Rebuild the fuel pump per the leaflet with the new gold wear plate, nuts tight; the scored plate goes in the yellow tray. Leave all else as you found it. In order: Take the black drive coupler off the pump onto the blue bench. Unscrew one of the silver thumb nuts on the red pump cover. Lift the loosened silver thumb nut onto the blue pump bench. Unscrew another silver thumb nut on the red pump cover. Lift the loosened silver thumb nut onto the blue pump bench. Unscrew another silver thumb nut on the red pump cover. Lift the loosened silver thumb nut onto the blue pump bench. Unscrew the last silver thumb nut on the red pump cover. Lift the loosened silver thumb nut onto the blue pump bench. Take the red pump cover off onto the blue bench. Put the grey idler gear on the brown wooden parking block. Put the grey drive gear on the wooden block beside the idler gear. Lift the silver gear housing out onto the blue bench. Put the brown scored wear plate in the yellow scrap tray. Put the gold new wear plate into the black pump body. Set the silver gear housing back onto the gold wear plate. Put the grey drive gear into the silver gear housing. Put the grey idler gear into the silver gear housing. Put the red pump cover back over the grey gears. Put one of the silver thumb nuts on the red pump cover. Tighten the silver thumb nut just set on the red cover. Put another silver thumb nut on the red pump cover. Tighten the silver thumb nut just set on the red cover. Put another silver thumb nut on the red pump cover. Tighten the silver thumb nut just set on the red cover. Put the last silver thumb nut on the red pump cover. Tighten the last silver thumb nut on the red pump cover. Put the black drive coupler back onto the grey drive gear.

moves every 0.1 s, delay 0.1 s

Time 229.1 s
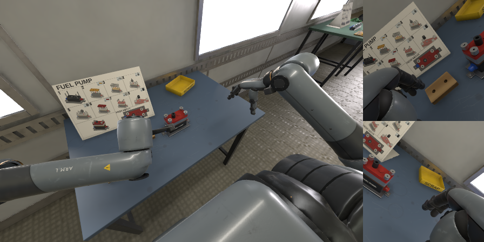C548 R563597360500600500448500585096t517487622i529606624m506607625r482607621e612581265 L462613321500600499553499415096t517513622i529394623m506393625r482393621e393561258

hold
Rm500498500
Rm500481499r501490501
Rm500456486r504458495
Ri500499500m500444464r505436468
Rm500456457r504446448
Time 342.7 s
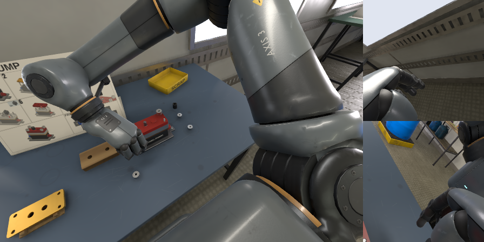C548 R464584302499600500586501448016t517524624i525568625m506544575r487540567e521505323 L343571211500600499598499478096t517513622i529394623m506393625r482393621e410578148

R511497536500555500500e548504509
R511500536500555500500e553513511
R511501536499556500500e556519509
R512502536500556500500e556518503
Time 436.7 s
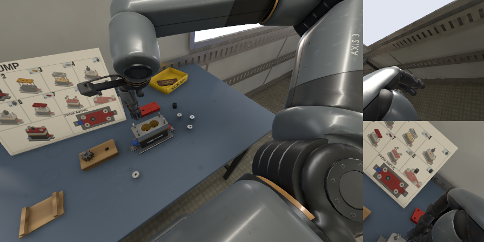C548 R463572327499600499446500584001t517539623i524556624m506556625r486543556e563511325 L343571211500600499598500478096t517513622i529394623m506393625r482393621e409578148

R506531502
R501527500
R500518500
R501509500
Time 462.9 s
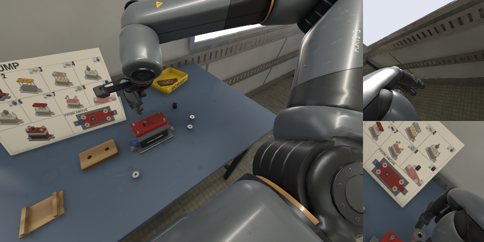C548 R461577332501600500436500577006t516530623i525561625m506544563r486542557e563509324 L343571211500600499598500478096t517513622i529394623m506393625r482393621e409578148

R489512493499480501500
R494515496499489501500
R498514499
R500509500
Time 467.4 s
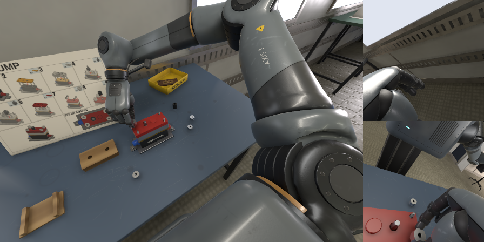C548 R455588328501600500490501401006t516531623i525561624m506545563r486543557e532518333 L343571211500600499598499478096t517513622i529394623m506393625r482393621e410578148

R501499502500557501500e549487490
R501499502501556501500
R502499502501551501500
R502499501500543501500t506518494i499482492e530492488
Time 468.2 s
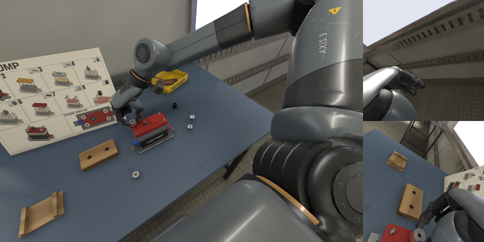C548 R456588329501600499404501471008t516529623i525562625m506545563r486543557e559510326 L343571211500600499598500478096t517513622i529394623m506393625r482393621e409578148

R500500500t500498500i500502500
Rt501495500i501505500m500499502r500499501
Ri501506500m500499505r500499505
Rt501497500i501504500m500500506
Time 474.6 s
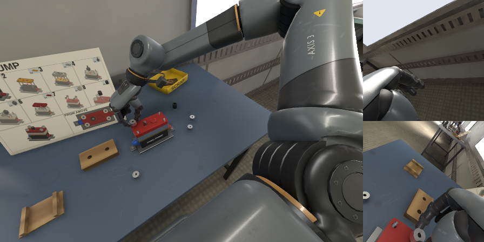C548 R455588329501600500411501455006t515531623i525561625m506545563r486543556e555511328 L343571211500600499598499478096t517513622i529394623m506393625r482393621e409578148

R501500501500511501500t501499500i500501500
Rt501499500i500502500
Rt501498500i500502500
Rt501498500i500502500
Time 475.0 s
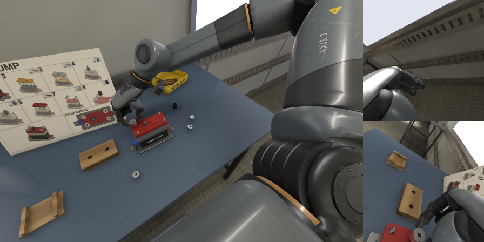C548 R456588329500600500404500470009t516529623i525564625m506545563r486543556e559510326 L343571211500600499598500478096t517513622i529394623m506393625r482393621e410578148

Rt500496500i500503500
Rt500497500
Ri500503500m500499502r500499502
R500499500500498500500m500499506r500499505
R500495500500484500500m500498507r500499505
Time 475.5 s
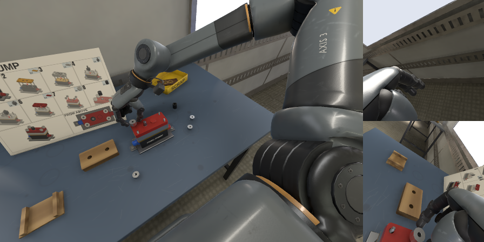C548 R456588329500600500404500470014t516525623i525567625m506545564r486542557e559510326 L343571211500600499598500478096t517513622i529394623m506393625r482393621e410578148

R499490499500467500500t501499501i500501500m500499507r500499505
R498491499500453500500m500500506r500499505
R498495499500446500500r500499505
R499498498499443499500
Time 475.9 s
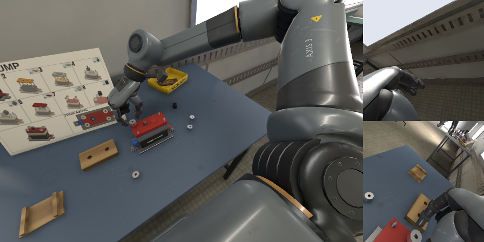C548 R455585329500600501426501433015t517524624i525568625m506543572r487541563e553515330 L343571211500600499598500478096t517513622i529394623m506393625r482393621e409578148

R499499497500443499500m500500501e449509507
R500500497500442500500
R501500498500443500500
R501500498500442499500e455502493
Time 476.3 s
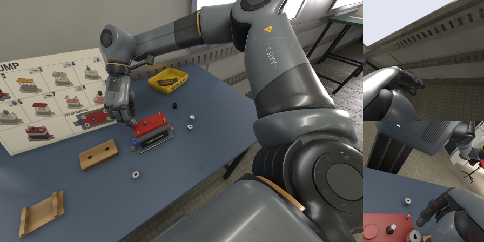C548 R455585328499600500501500400015t517524624i525569625m506544574r487540566e534520334 L343571211500600499598500478096t517513622i529394623m506393625r482393621e410578148

R501500498501442499500
R501499498501443499500
R502499499501443499500e476487486
R502500500502442500500e482475481
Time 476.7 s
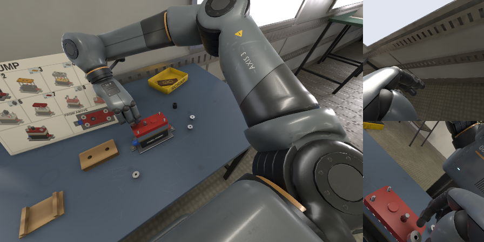C548 R456585327499600499577500436015t517524624i525569625m506543574r487540566e518520331 L343571211500600499598500478096t517513622i529394623m506393625r482393621e410578148

R502499500502442500500e489466476
R502499500501442500500
R503499501501443499500e509476488
R503500502501443500500
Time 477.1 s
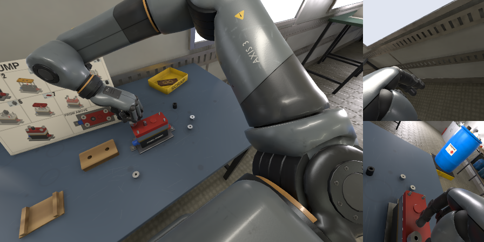C548 R457585327499600499599501517015t517524624i525569625m506543574r487540566e514509323 L343571211500600499598499478096t517513622i529394623m506393625r482393621e410578148

R502500502501443500500
R501499502500443500500
R500499502500442500500
R500500502500443501500
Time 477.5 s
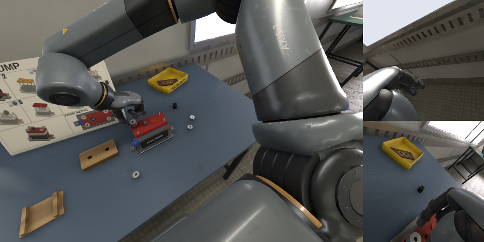C548 R457585328500600499552501585015t517524624i525569625m506543574r487540566e524503322 L343571211500600499598499478096t517513622i529394623m506393625r482393621e410578148

R501500501500443501500
R500501501500443500500
R499503501500444500500e554517504
R499507501500448501500
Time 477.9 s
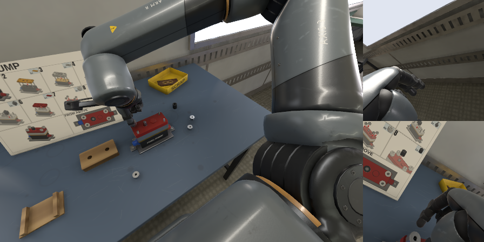C548 R457585328500600499469501595015t517524624i525569625m506543574r487540566e546505325 L343571211500600499598499478096t517513622i529394623m506393625r482393621e410578148

R499510501499456501500t500504500i500497500
R500508502499474501500t500506500i500494500
R500503502499491501500t500506500
Rt500504499i500497499
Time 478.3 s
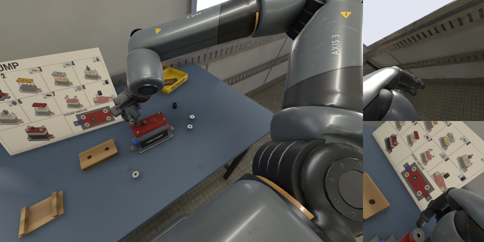C548 R457588329501600500419500559011t517527624i525566625m506543574r487540566e560513327 L343571211500600499598500478096t517513622i529394623m506393625r482393621e409578148

Rt500510497i499491497m500500499r500500499
Rt501510497m500500497r500500497
R500500500500502500500t502514496i499489496
R500500500500516500500t503517495i499486495m500500497r500500497
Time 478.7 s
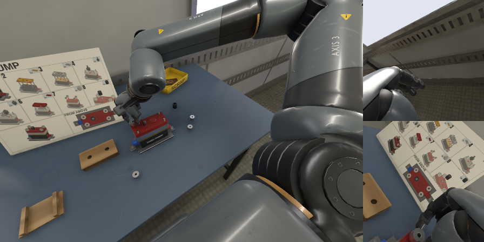C548 R457588329500600499419501558007t516530623i525562624m506544573r487540565e561513327 L343571211500600499598500478096t517513622i529394623m506393625r482393621e409578148

R501500499500533500500i499485494m500500497r500500497e473483498
R501500499500546500500t502512497i499490497m500500497
R501500499500554499500t503514496i499488496m500500497r500500497
R501500499500558499500t504516495i499486495m500500497r500500497e441485495
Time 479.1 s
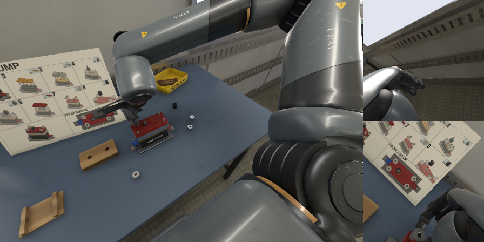C548 R457588329500600499450501587005t515531623i525561624m506544570r487540562e552508326 L343571211500600499598500478096t517513622i529394623m506393625r482393621e409578148

R500500499501558499500t505518494i499485494m500500497
R500500499501558499500t506519494i499484494m500500497r500501497
R500500499500558499500t506521493i498483493m500500497e454506495
R499500500500558499500m500501498
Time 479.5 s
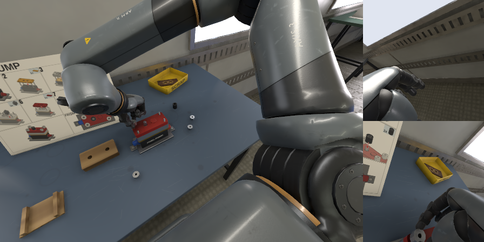C548 R457589328499600499532501595005t514531623i525561624m506544566r487541558e528505325 L343571211500600499598500478096t517513622i529394623m506393625r482393621e410578148

R499500500500558499500t507520493r500501499
R499500500500557500500i499484494m500501499r500502499
R498500500500557500500t508519494i499485494e484517504
R498500501499558500500
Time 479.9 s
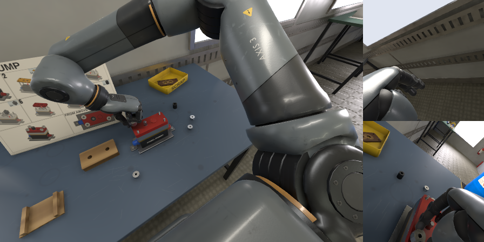C548 R457589327499600500593501538005t513531623i525561624m506545564r487542557e515511325 L343571211500600499598500478096t517513622i529394623m506393625r482393621e410578148

R498500501499557500500t508517495
R498500502499558500500i499485494e508514511
R498500503500557500500
R499500503500558501500
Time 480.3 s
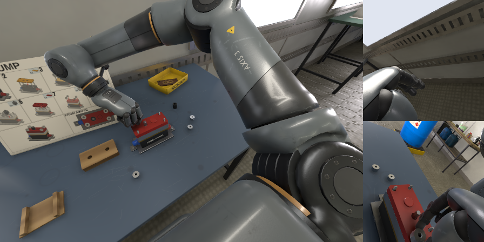C548 R456589327500600501589500455006t515531623i525562624m506545563r486543556e514517328 L343571211500600499598500478096t517513622i529394623m506393625r482393621e410578148

R499500503499558501500
R500500504499558501500i499483494e539499509
R500500504499557501500e544494505
R500500503500558501500t506518494i499482493
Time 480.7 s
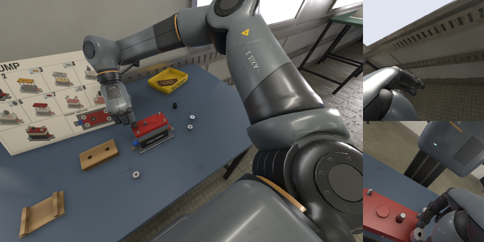C548 R455589327501600501525501403005t516532623i525562624m506545563r486543556e526519332 L343571211500600499598499478096t517513622i529394623m506393625r482393621e410578148

R501500503500558501500
R502500503500559501500t505517495i498483494
R502500503499558501500e547486487
R502500502499552502500
